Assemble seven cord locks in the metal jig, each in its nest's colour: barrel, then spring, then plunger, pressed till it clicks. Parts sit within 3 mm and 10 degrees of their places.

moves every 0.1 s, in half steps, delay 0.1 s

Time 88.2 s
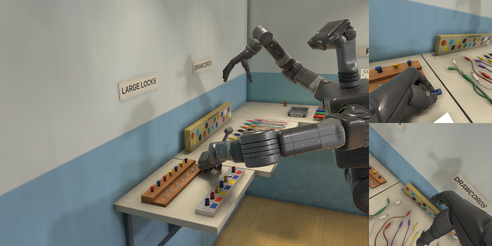C516 R557564646500600500404500529096t515488623i521606624m504606625r487607622l472604602e632562677 L524641577540574554580500440002t516466625i516442626m507456567r490459559l478459554e544580465

L501486499m500500497r500499498
L501478499t501487496i502511496m500499498l500499498
L501474499t501491498i501507498r500499499
L501474499t501492498i501506498m500500501r500499500l501501501
L501474499m500501502r500500501
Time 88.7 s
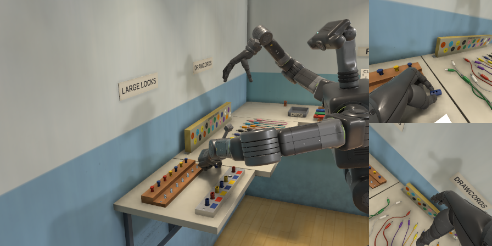C516 R557564646500600500404500529096t515488623i521606624m504606625r487607622l472604602e632562677 L524638577540574554580500440002t515466625i516442626m507455564r490458557l478458551e544579464

L501466499i501507498r500500502l501501502
L501458499m500500502
L503460497498502504500
L506470495497506508500
L509482489496512517500e503482494
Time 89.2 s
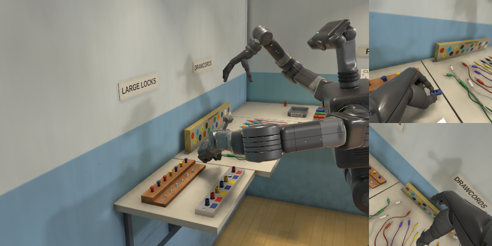C516 R557564646500600500404500529096t515488623i521606624m504606625r487607622l472604602e632562677 L524630577539575553580501440002t515466625i516441626m507456566r490458559l479459553e544575463

L509490486493516525500
L511496482492520529500
L512496484492522532500
L512496481492522532500
L513496482490520534500
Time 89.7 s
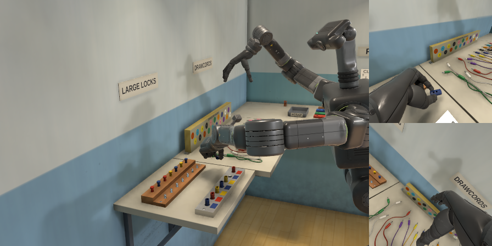C516 R557564646500600500404500529096t515488623i521606624m504606625r487607622l472604602e632562677 L526628573529585544569513429002t515466625i516441626m507456567r490458559l479459553e546571460

L513496482490520534500
L513498482492520532500
L513498482492522532500
L513498482492522532500
L513496482492520532500e507486490
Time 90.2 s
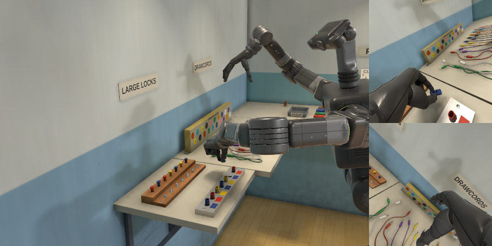C516 R557564646500600500404500529096t515488623i521606624m504606625r487607622l472604602e632562677 L528628569509594533549525416002t515466625i516441626m507456567r490458559l479459553e547569457

L515498481492520532500t502493498l500500501
L515498481492520532500
L515500481489522532500
L513498482489522532500
L512498481492520532500
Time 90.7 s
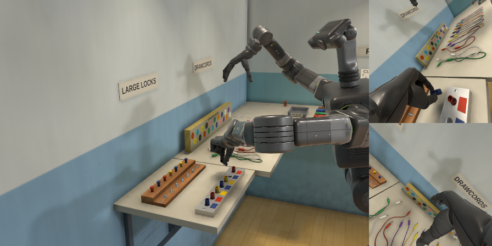C516 R557564646500600500404500529096t515488623i521606624m504606625r487607622l472604602e632561677 L530628564487596526525528407002t517466625i516441626m507456567r490458559l478459554e549567454

L512500481492520532500
L515500481492520532500
L515498481492520532500
L514500479492520532500
L512500481490522531500
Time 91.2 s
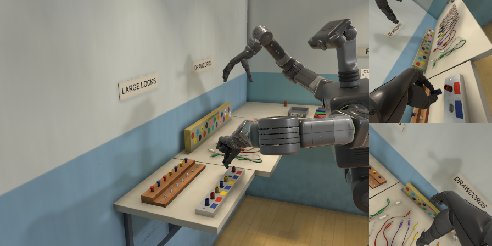C516 R557564646500600500404500529096t515488623i521606624m504606625r487607622l472604602e632561677 L533628559464590523499524403002t517466625i516441626m507456567r490458559l478459554e552567450

L512500481490522531500
L514500479490522534500
L514502479490520534500
L514502479492520532500
L512500481492520529500
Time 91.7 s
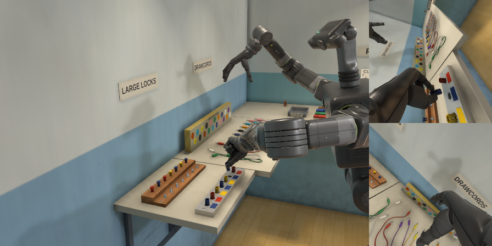C516 R557564646500600500404500529096t515488623i521606624m504606625r487607622l472604602e632561677 L535628554443579524476512404002t517466625i516441626m507456567r490458559l478459554e555567445

L511500482492516527500
L509502486495514521500
L506506492497508511500
L502508496498504504500
L501510499
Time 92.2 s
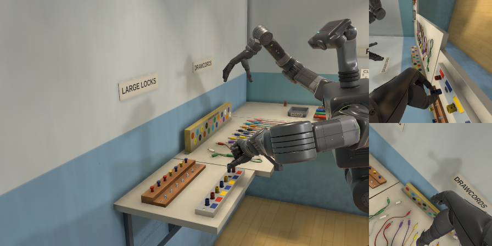C516 R557564646500600500404500529096t515488623i521606624m504606625r487607622l472604602e632561677 L536628551432567529462501408002t517466625i516441626m507456567r490458559l478459554e557568441

L501510499
hold
L501500499
hold
hold
hold
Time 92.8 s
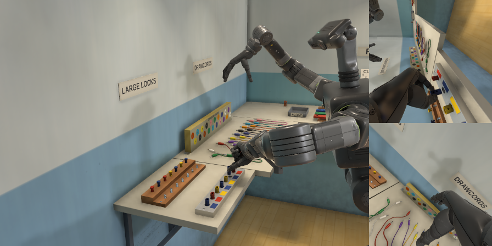C516 R557564646500600500404500529096t515488623i521606624m504606625r487607622l472604602e632561677 L536630550432567529461500408002t517466625i516441626m507456567r490458559l478459554e557570441

L501502499500502500500
L504504496499508499500
L506508495497510497500
L503506497497508497500t499493498
L501508499
L501508499
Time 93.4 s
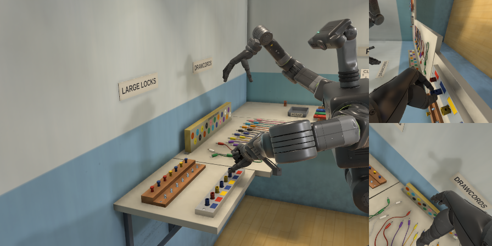C516 R557564646500600500404500529096t515488623i521606624m504606625r487607622l472604602e632561677 L537632550435569532456499410002t516466625i516441626m507456567r490458559l478459554e557568442

L501510499
L501508499
L501508499
L501508499
L501508499
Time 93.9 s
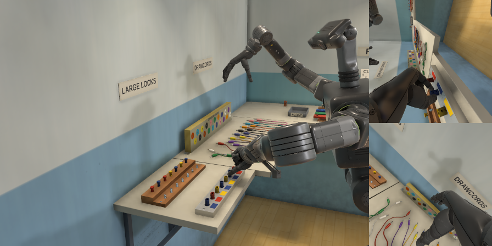C516 R557564646500600500404500529096t515488623i521606624m504606625r487607622l472604602e632561677 L537635550435569532456499410002t515466625i516441626m507456567r490458559l478459554e557570442

L501504499t502493498i501508497
hold
Lt502492498i501509497
Lt502490497i502510497m500500499l500500499
Lt502489497i502511497m500500498r500500498l500500498
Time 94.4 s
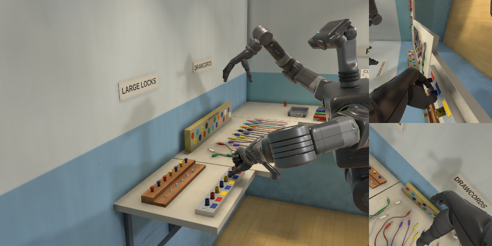C516 R557564646500600500404500529096t515488623i521606624m504606625r487607622l472604602e632561677 L537636550435569532456500410002t516466625i516442626m507456567r490458559l478459554e557571442

Lt501495499i501505499m500500499r500500499l500500499
L501498499t500501500i499500500m500500501r500500501l500500501
Lt500501500i500499500r500500501
Lt500502500i500498500
Lt500502500i500498499
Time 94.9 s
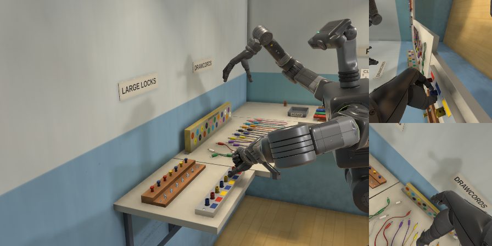C516 R557564646500600500404500529096t515488623i521606624m504606625r487607622l472604602e632561677 L537636550435569532456500410005t515468625i516441626m507455567r490458559l478459554e557571442

Lt500503500i499497500
L500494500t500503500i499496500m500500502r500500502l500500502
L500490500m500502504r500502503
L501484499t500500499m499501505r500502504e501482499
L501478499m499501504r500501504l500500502e503478497
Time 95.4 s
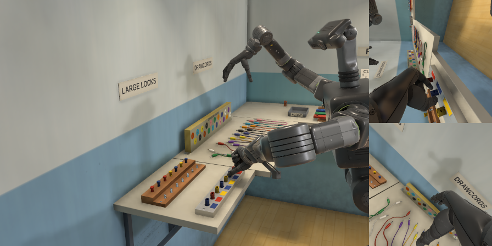C516 R557564646500600500404500529096t515488623i521606624m504606625r487607622l472604602e632561677 L537635550435569532456499410010t515471625i515437626m507457570r490459561l478459556e557570442

L503474500r500500504e503476497
L503470500m500500502r500500502e504474499
L501472499r500500502l501502503e504472502
L501476499e504474499
L501486499
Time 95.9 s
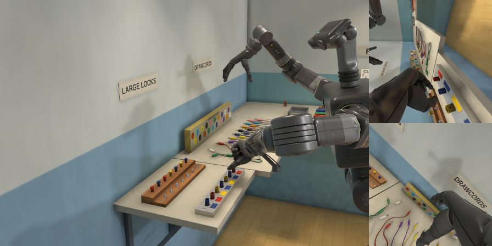C516 R557564646500600500404500529096t515488623i521606624m504606625r487607622l472604602e632561677 L537629550435569532456500410009t515470624i515436626m506457574r490460566l478461559e558564442

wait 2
L501498499
hold
Lt500498500i501502499
L499498501501498499500t500497500i501506499r500500499l500500499
L494498505502494496500t500493499i501509498m500500498r500500497l500499498
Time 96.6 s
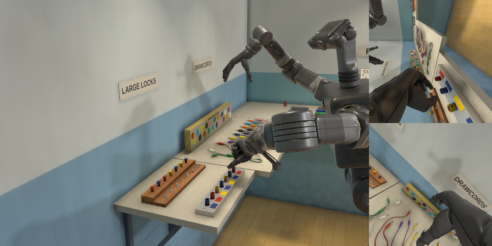C516 R557564646500600500404500529096t515488623i521606624m504606625r487607622l472604602e632562677 L537627550435569532456500410008t515470624i516437625m506457574r490460566l479461560e558562442

L484496515500488489500t499500500i500501500m500500501r499500500l500499500
L475494523499484482500t500501501i500497501r500500501l500500501
L468494530500478476500i499495501
L465496533498476474500t500501500
L463496534498474472500
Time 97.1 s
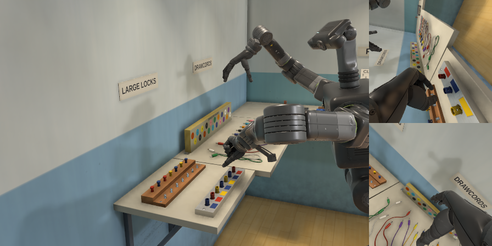C516 R557564646500600500404500529096t515488623i521606624m504606625r487607622l472604602e632562677 L531627555442578523469505405006t515468625i516439626m506457575r490460566l478461560e554560448

L462494532500474473500
L462494532500474473500
L462494532500474473500
L460496534500474473500
L461496531500474473500e484494553
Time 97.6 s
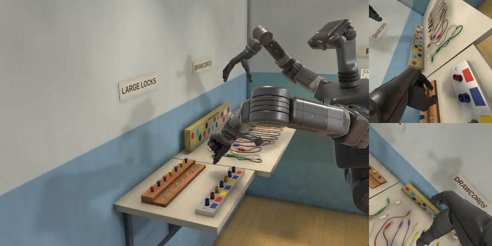C516 R557564646500600500404500529096t515488623i521606624m504606625r487607622l472604602e632561677 L522627563459591510493508401006t515468624i515438625m506457575r490460566l478461560e549552463

L461494531500474473500
L461496531500474473500
L462496532500474473500
L462498532500474473500
L461502531500474473500
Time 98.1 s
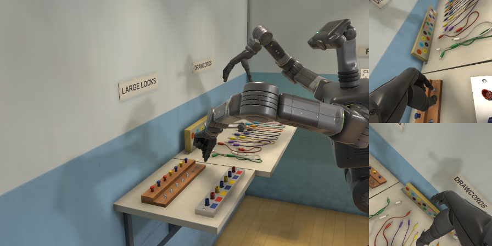C516 R557564646500600500404500529096t515488623i521606624m504606625r487607622l472604602e632561677 L512627572481598502518506402006t515468624i515438625m506457575r490460566l478461560e545552476

L463512528500476476500
L471522521501480480500
L480530516501486486500
L488532508500492492500e493520522
L496532501
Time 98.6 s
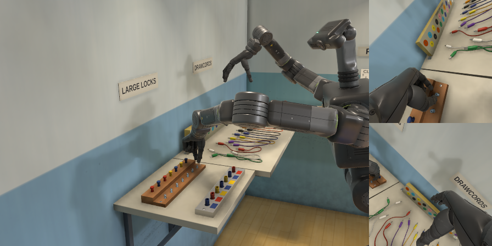C516 R557564647500600500404500529096t515488623i521606624m504606625r487607622l472604602e632561677 L505632578500600500535500406006t515468624i515438625m506457575r490460566l478461560e541560486

L500524497
L500514497
L502506496
L503502497
hold
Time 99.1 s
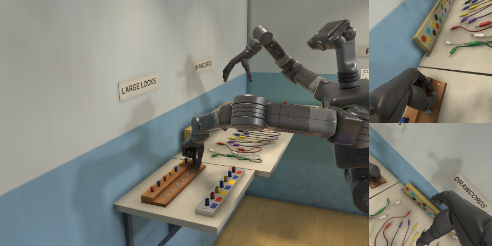C516 R557564646500600500404500529096t515488623i521606624m504606625r487607622l472604602e632562677 L505637578500600500536500407006t515468624i515438625m506457575r490460566l478461560e540562487

L501498499
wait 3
Lt500498500i500503500
L501500499t500495500i501505500
hold
Lt500496500i501505500
Lt500496500i500505500
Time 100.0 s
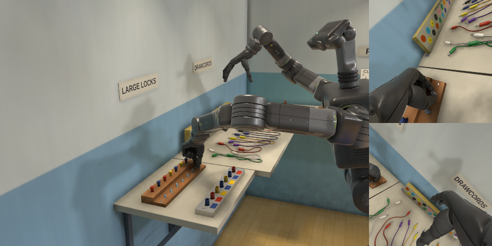C516 R557564646500600500404500529096t515488623i521606624m504606625r487607622l472604602e632562677 L505638579500600500536500407000t515465624i516442626m506457575r490460566l478461560e540562488

L502496496t500499500i500501500
L502488496t500498499i500502499m500500498r500500499l501500499
L503478497r500500498l501500498
L509466495t500496499i500504499m500500497
L520458490r500500498
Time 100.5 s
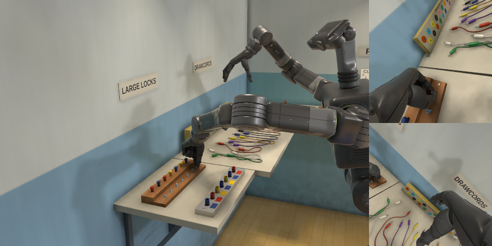C516 R557564646500600500404500529096t515488623i521606624m504606625r487607622l472604602e632562677 L505636578500600500536500407000t515464624i516444626m506457573r490460565l479461559e541561487

L545460478501500501500l500499499
L571468465i501504499e522444456
L591482454504500502500e525452442
L598492450506500500500e522472441
L600500449504500499500e521486437
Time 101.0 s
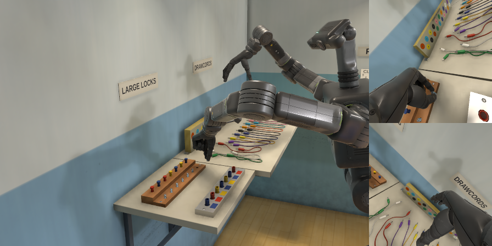C516 R557564646500600500404500529096t515488623i521606624m504606625r487607622l472604602e632561677 L518628572498600502536502407000t515464624i516444626m506457571r490460564l479460557e545550478

L593498453503500500500
L575500463503500500500
L553500475
L529504487
L513506493500500500500
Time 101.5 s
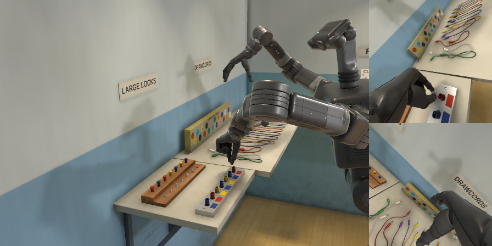C516 R557564646500600500404500529096t515488623i521606624m504606625r487607622l472604602e632562677 L538628562498600505536506407000t515464624i516444626m506457571r490460564l479460557e549549465

L503504497
hold
hold
hold
hold
hold
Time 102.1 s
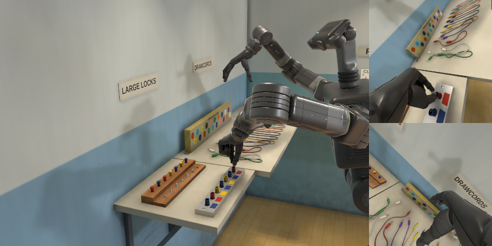C516 R557564646500600500404500529096t515488623i521606624m504606625r487607622l472604602e632562677 L540629561498600505536505407000t515464624i516444626m506457571r490460564l479460557e549550464

hold
L503500497503500503500
L504502496510500507500
L504504496512500508500
L502506496
L501506499
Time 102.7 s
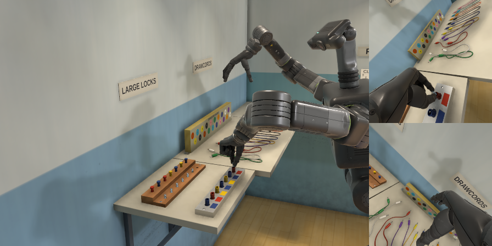C516 R557564646500600500404500529096t515488623i521606624m504606625r487607622l472604602e632562677 L540630561494599511536512407000t515464624i516444626m506457571r490460564l479460557e549554461

L501506499t502496499i500503499
L501506499
L501508499
hold
L501502499
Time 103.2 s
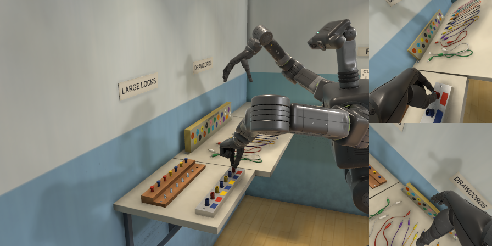C516 R557564646500600500404500529096t515488623i521606624m504606625r487607622l472604602e632562677 L540632561494599511536512407000t516464624i516444626m506457571r490460564l479460557e548557460

Lt499497499
hold
hold
L501498499t500498500i500502500
L501496499t501500500i500499500
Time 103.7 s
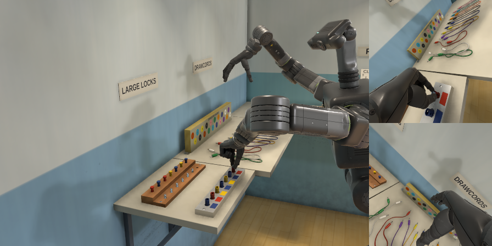C516 R557564646500600500404500529096t515488623i521606624m504606625r487607622l472604602e632562677 L540632561494599511536512407000t516464624i516444626m506457571r490460564l479460557e548557460

Lt501501500
Lt500502500i500498500
Lt500503500i500498500
Lt500503500i500497500
L501490499t499505500i499495500m500500501r500500501l500500501
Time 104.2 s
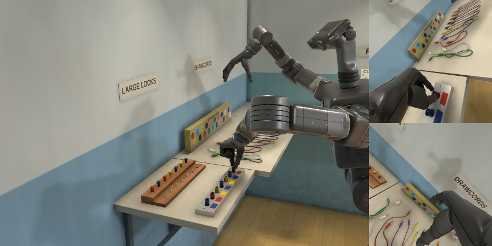C516 R557564646500600500404500529096t515488623i521606624m504606625r487607622l472604602e632562677 L540632561494599511536512407002t516466625i516442626m506457571r490460564l479460557e548557460

L501484499t499502500m500500502r500500502e507480505
L496482498i499498500m500500502l500500501e505480506
L487484501l500500501
L462492506496500498500t500499500m500500501
L432496511494500497500r500500501l500501501e492490529
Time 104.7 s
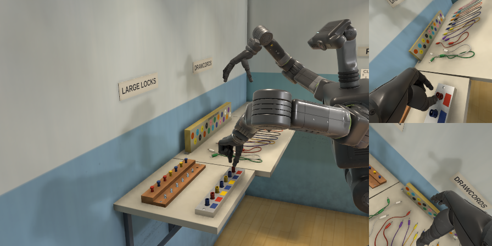C516 R557564646500600500404500529096t515488623i521606624m504606625r487607622l472604602e632562677 L538629562494599511536512407006t515469625i515438626m506457574r490460565l479460559e549553461

L406496516493500495500e487498536
L393496517493500495500
L389498518492500497500
L392502518492500497500
L409512513492500497500
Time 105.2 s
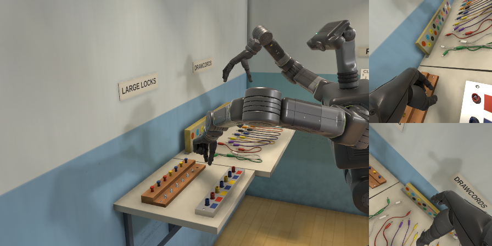C516 R557564646500600500404500529096t515488623i521606624m504606625r487607622l472604602e631562677 L513629566498600504536504407006t515468625i515438626m506457574r490460566l478461559e545554470

L427520510494500497500e481542542
L459528505e487530531
L483530502
L499528499
L500516497
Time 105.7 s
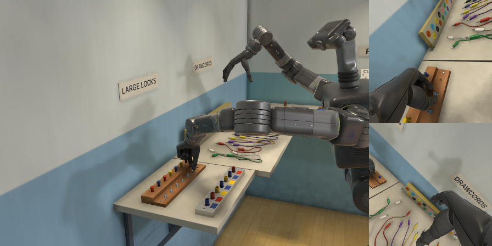C516 R557564646500600500404500529096t515488623i521606624m504606625r487607622l472604602e632562677 L500636568501600500536500407006t515468625i515438626m506457574r490460566l478461559e541564479

L503508497
hold
hold
L501500499t500496500i501505500
Lt500494500i501507500
Li501508500
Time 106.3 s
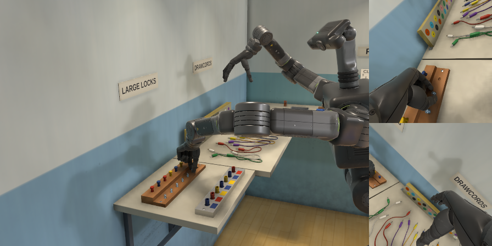C516 R557564646500600500404500529096t515488623i521606624m504606625r487607622l472604602e632562677 L500638568500600500536500407005t515468625i515439626m506457574r490460566l478461559e541565479

Lt500494500i501508499
Lt500498499i501505498
Lt500497498m500500499r500500499l501500499
L501490499t500497498m500500498r500500498
L503480497l500499498
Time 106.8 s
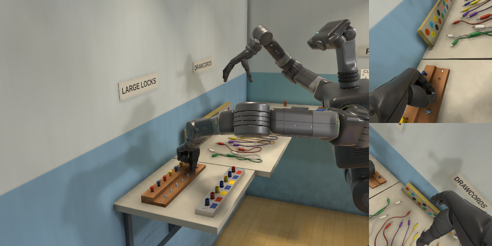C516 R557564646500600500404500529096t515488623i521606624m504606625r487607622l472604602e632562677 L500638568500600500536500407000t515465625i516445626m506457574r490460566l479461559e541565479

L509464495m500500498r500500498
L520458490
L543458476501500501500e517458465
L569468463
L591480454504500502500
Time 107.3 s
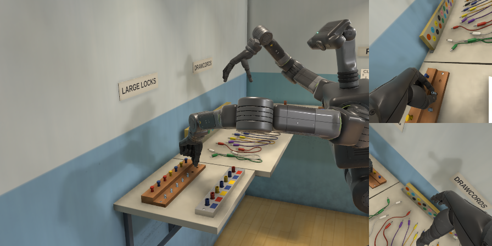C516 R557564646500600500404500529096t515488623i521606624m504606625r487607622l472604602e632562677 L504630566500600501536501407000t515464624i516445626m506457571r490460564l478460557e543559475

L601494450
L603500449506500500500e531492428
L595500453e528506433
L575500461503500500500e525506444
L552498474
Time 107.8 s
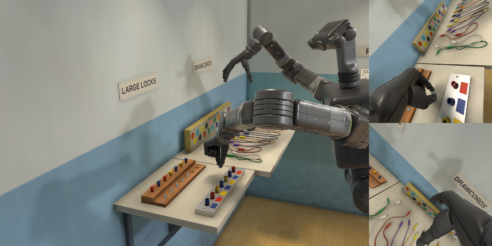C516 R557564646500600500404500529096t515488623i521606624m504606625r487607622l472604602e632562677 L528628554498600504536505407000t515464624i516445626m506457571r490460564l478460557e551554457

L529504487
L512506495
hold
L501502499
hold
